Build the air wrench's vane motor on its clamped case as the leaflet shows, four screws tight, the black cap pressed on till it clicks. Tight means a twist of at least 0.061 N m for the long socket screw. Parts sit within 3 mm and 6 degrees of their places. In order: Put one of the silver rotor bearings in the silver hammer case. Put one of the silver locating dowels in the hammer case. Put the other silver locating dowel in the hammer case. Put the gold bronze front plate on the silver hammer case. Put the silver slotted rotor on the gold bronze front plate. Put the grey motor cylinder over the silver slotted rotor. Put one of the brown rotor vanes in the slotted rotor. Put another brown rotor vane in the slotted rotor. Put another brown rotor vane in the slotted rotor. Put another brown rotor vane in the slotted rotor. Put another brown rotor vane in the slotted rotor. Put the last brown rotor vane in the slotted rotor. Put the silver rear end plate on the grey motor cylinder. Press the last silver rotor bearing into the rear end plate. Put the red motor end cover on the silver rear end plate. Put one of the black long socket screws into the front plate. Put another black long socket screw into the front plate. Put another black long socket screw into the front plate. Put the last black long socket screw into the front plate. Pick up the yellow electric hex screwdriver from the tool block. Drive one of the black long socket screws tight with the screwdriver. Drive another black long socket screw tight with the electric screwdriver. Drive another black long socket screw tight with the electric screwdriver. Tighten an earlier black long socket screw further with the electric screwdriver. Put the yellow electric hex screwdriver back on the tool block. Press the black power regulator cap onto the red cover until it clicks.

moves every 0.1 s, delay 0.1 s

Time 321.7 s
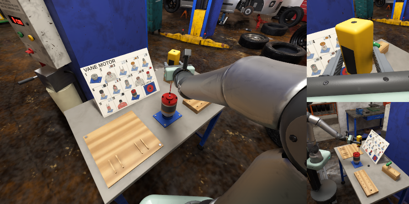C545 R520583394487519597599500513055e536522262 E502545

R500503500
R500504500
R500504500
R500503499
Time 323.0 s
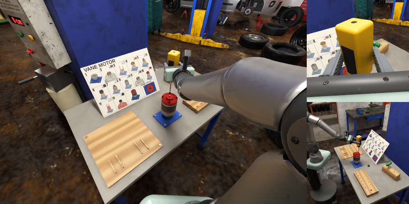C545 R520582395487519597599500513055e536522263 E502545

R496501504
R499501500
R500503499
R500504500
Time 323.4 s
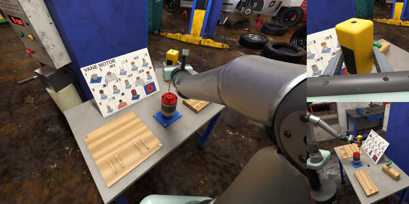C545 R519583396487519597599500513055e536522264 E502545

R500504500
R500503500
hold
hold
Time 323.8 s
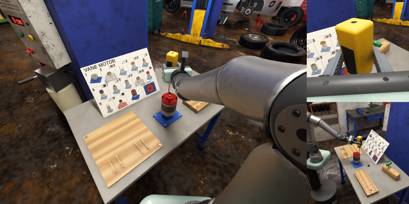C545 R519585396487519597599500513055e536522265 E502545

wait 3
R500495499
R501491499
R504493499
R506497500
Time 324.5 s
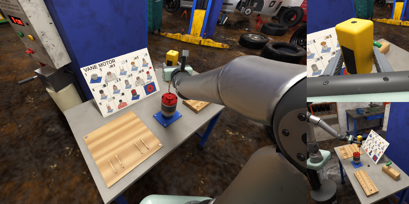C545 R519583396487519597599500513055e536522264 E502545

R504500500
R501501500
R500503500
R500504500
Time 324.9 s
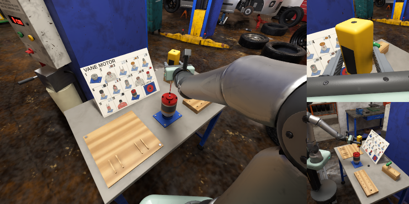C545 R521583396487519597599500513055e536522264 E502545

R500504500
R500503500
R500502500
hold
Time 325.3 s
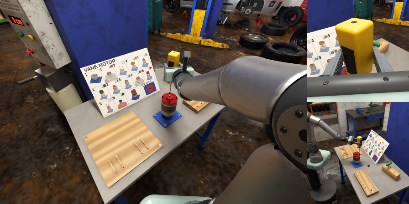C545 R521585396487519597599500513055e536522265 E502545

hold
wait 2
R500495499
R500492500
R502493501
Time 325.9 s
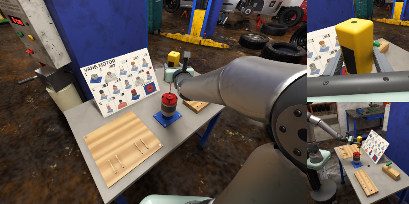C545 R521584396487519597599500513055e536522264 E502545

R503497503
R503499502
R501501500
R500502500
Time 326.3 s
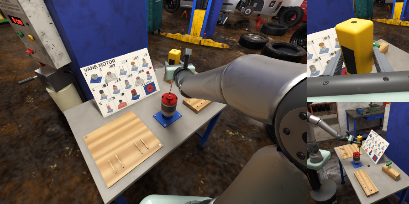C545 R521583397487519597599500513055e536522264 E502545

R500503500
R500504500
R500503500
R500501500
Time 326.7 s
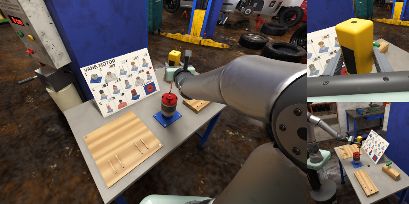C545 R521585397487519597599500513055e536522266 E502545

hold
hold
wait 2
R500495499
R499491498
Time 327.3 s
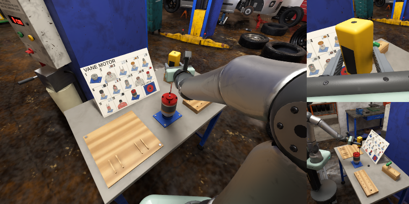C545 R521585397487519597599500513055e536522265 E502545

R496492496
R494497495
R495501497
R498502499
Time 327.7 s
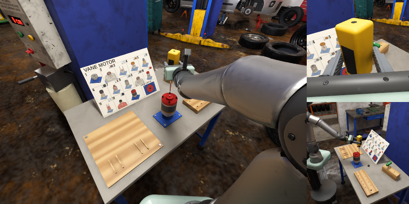C545 R520583395487519597599500513055e536522263 E502545

R500503500
R500503500
R500504500
R500504500
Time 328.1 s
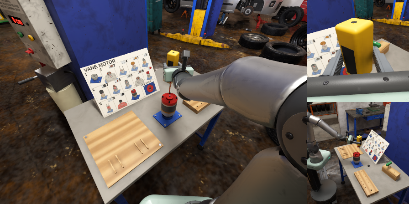C545 R520584395487519597599500513055e536522264 E502545

R500502499
hold
hold
hold
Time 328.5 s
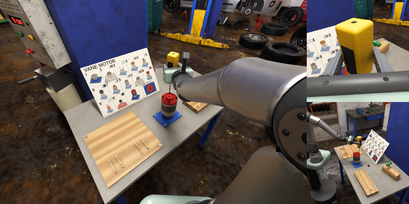C545 R520585395487519597599500513055e536522264 E502545

hold
R500495500
R501491500
R504492499
R506497499
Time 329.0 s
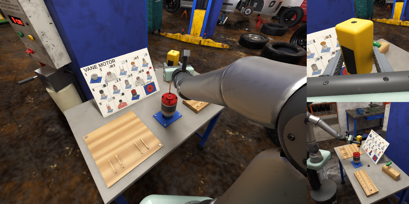C545 R520583395487519597599500513055e536522263 E502545

R504500500
R501501500
R501503500
R501504500
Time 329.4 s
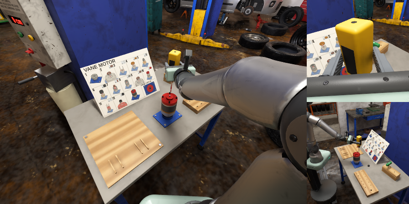C545 R521583395487519597599500513055e536522263 E502545

R500504500
R500503500
hold
R500500500
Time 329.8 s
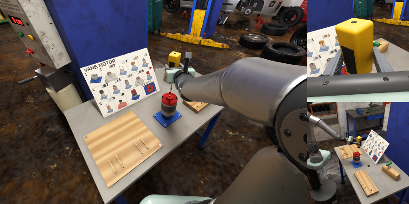C545 R521585395487519597599500513055e536522264 E502545

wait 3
R499498501
R497497503501500500500
R497499502
R499501500501499500500
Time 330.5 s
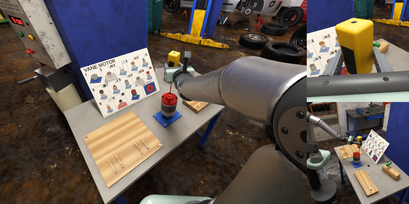C545 R521585396487518598599500513055e536522265 E502545

R500503499
R501503500
R500502500
hold
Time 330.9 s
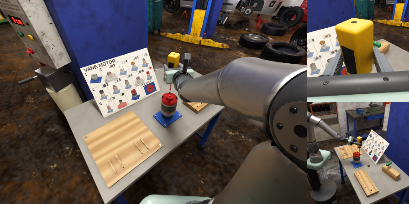C545 R520586396487517598599500514055e536522266 E502545

R500500500
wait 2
R501502500
R500504500499500500500
hold
R500504500
hold
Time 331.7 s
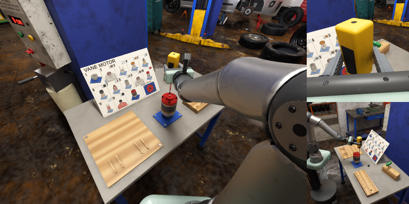C545 R520586396486517598599500514055e536522266 E502545

hold
R500505500
hold
hold
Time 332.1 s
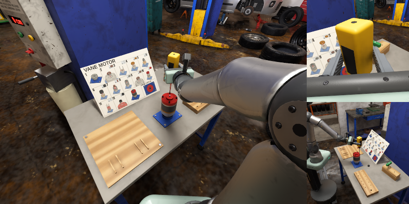C545 R520586396486517598599500514055e536522266 E502545

hold
hold
R500505500
hold
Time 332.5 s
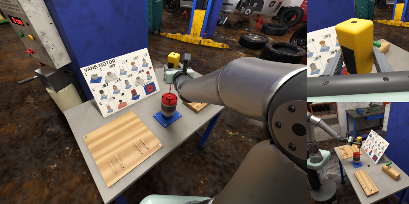C545 R520586396486517598599500514055e536522266 E502545

hold
hold
R500505500
hold
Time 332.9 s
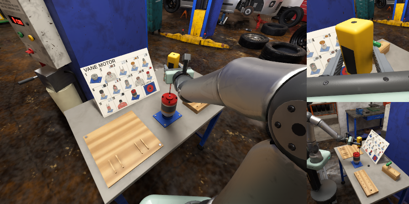C545 R520586396486517598599500514055e536522266 E502545

hold
R500506500
hold
hold
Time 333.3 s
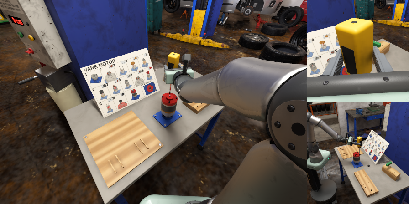C545 R520586396486517598599500514055e536522267 E502545

hold
hold
hold
R500504500
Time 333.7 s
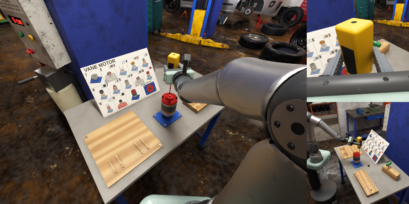C545 R520586396486517598599500514055e536522267 E502545

R500502500500501500500
hold
hold
R500502501
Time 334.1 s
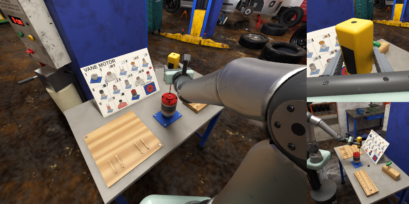C545 R521586396487517598599500513055e536522267 E502545

hold
hold
hold
hold
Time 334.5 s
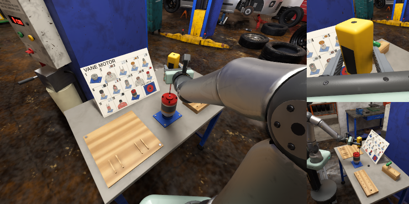C545 R521586396487517598599500513055e536522267 E502545

hold
hold
hold
R500494500
